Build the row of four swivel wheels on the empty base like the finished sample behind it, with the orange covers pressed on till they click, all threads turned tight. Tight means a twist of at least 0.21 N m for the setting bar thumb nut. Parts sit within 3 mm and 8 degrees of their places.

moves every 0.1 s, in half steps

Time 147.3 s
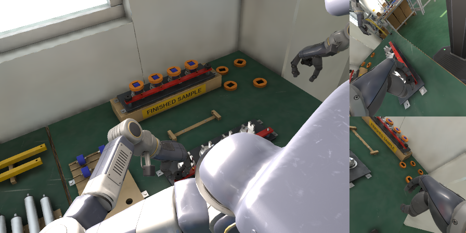C542 R605649462500600499430500572040t514519624i523574626m507574626r490540566l479539560e674620389 L487673380501600500405501468018t520469623i522434624m504438624r490457556l478458551e444615301

R505502493502492501500 Lt494482493i500511497m502508496
R515512482502470501500 Lt500496499i500502499m500502499
R527522470500446500500 Lt502501500i500499500m500499500
R537532460500422500500e498512489 Lt501502500i499497500m499497500
R541536454500408500500e497504501 L501490496499498502500t500502500i500496500m500496500
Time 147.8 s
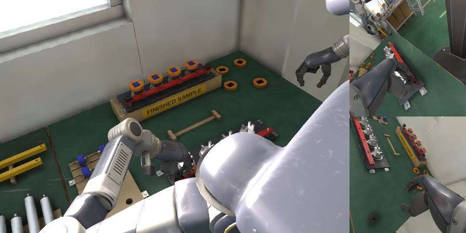C542 R611655455500600500405500532040t514519624i523574626m507574626r490540566l479539560e673623385 L488672380501600500405501468024t521472624i522432625m503435624r490457556l478458551e444615301

R544538453500404500500e494502515 L499466497499488502500t500502500i500496500m500496500
R542538452500402500500e493498525 L483440494502470501500t500502500i500499500
R543538450500402500500e493492529 L453420484502444501500t497504500i500501500m501497500r500502503l501502502
R539536453501410498500e494492528 L421422472500424500500t496504501i501501501m502497501r500502506l500502505e520450396
R531534463501430498500e493492523 L395446460501416498500t495503501i501500501m502497501r500502506l500501504e534460389
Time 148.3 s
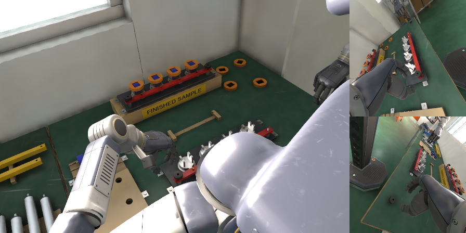C542 R623665443499600500414500449040t514519624i523574626m507574626r490540566l479539560e672623390 L475655376500600500430500429032t518477624i523430625m505430625r490459560l478460555e446605286

R520528476499454497500e500482517 L378470455501414498500r500500502l500501503e544470395
R509516488499478497500e504478512 L372480455500414500500i500499500r500500502l500500502e546472415
R503506497e504484506 L373480458499414502500t499500500r500500502e541468432
Re502492501 L378478460500416500500l501500502e534462451
L392482463500426500500r500500502e523464468
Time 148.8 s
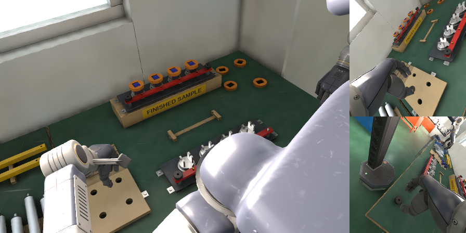C542 R625668441501600500422500437040t514519624i523574626m507574626r490540566l479539560e672619392 L441649365500600501503501400033t516477624i523429625m506429625r490460564l479461558e458597264

R501500498 L419494471499446502500r500500502l500500502e515472484
Re500504500 L450502481499468502500l500500502e508482495
L478502491500486500500r500500501
hold
R501502498
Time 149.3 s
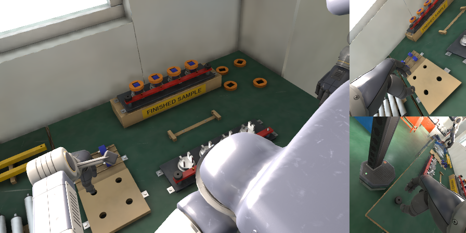C542 R624668441501600500422500437040t514519624i523574626m507574626r490540566l479539560e672619392 L432649361500600501524501403033t516477624i523429625m506429625r490460566l479461560e460593261

L503498499499500502500
hold
hold
hold
R501520498
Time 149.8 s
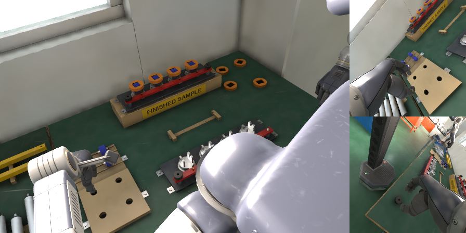C542 R624669441501600500422500437040t514519624i523574626m507574626r490540566l479539560e672619392 L432649361500600500524500403033t516477624i523429625m506429625r490460566l479461560e460592261

R499540497501500503500
R499550497
R501550498e494516498
R501542498
R501526498
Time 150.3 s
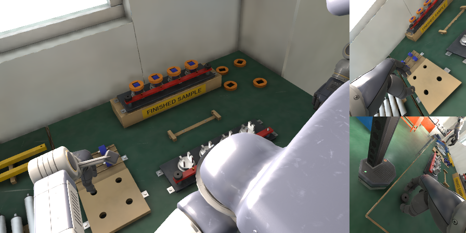C542 R624681441500600500422500437040t514519624i523574626m507574626r490540566l479539560e671625391 L432649361500600500524500403033t516477624i523429625m506429625r490460566l479461560e460592261

R501512498
hold
hold
hold
R500498500t501509500i500491500m500491500
Rt501502500i500498500m500498500
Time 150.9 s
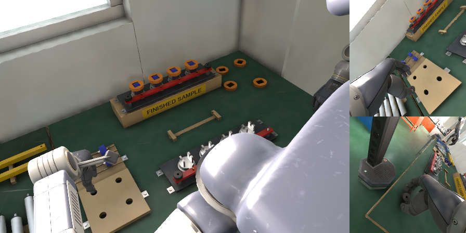C542 R624682441500600500422500437031t515523624i523569626m507570626r490540566l479539560e670625391 L432649361500600500524500403033t516477624i523429625m506429625r490460566l479461560e460592261

Rt501507499i500496499m499496499r500500499l500500499
Rt500504500i500494500m500494500r499500500l500499500
Ri500495500m500495500
Rt500503500i500495500m500495500
R501496498i500499499m500499499
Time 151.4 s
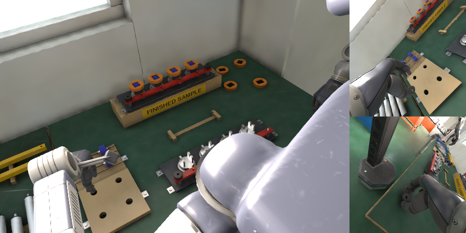C542 R624682441500600500422500437023t515527625i524565626m506565626r489540566l479539560e670625391 L432649361500600500524500403033t516477624i523429625m506429625r490460566l479461560e460592261

R501490498t500508498i500497499m500497498r501501498l500501498
R499470497500494500500t501513496i499495498m500494497r501500497l501500497
R489448496500488500500t501513496i499494498l501500497
R458434486500480500500t501513496i499493498m499493498r500500497l501501497e500470528
R425430478500470500500t501512497r500500497l501501497e497448546
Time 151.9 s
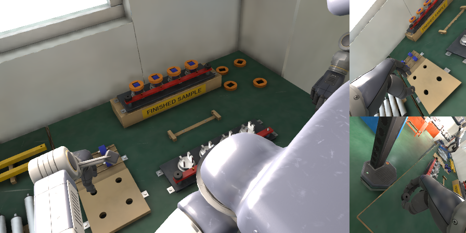C542 R618670439500600500430500428020t515529624i524564625m506564625r490540562l479540556e671621394 L432649361500600500524500403033t516477624i523429625m506429625r490460566l479461560e460592261

R396450469500466500500r500500497e483456562
R381474463500466500500r500500497l500500498e463484569
R376484461500466500500e447500576
R376484461499466502500t501513497r500501497l500500498e433502581
R379484462499468502500e422502580
